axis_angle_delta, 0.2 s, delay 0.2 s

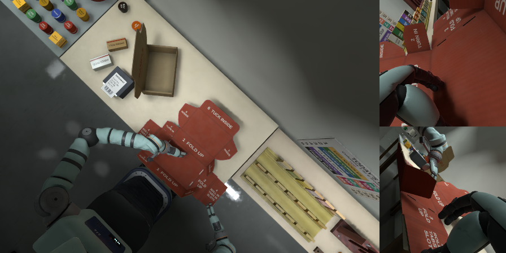R 425 -285 829, 24 43 -87, 42 76 49, 50, tips 13 8 104, 18 70 105, 3 71 105. L 504 43 793, 1 -1 -100, -45 89 -2, 79, tips 12 6 104, 18 -84 105, 3 -87 105. Base. Camera 589 11 2084, 5 6 -100, 70 -71 0

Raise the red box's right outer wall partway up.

right position: 1.3 2.0 -4.4; rotation: 0.87 -0.49 0.02 7.7; gripper: 5.0; thumb: 0.0 0.0 0.0; index: -0.1 0.0 0.0; middle: 0.0 -0.1 0.1
left position: -0.1 0.2 -1.1; rotation: 0.65 0.73 -0.22 1.1; gripper: 6.4; thumb: -0.1 -0.3 0.1; index: 0.0 0.0 0.0; middle: 0.1 0.5 0.2
base: 0.0 0.0 0.0
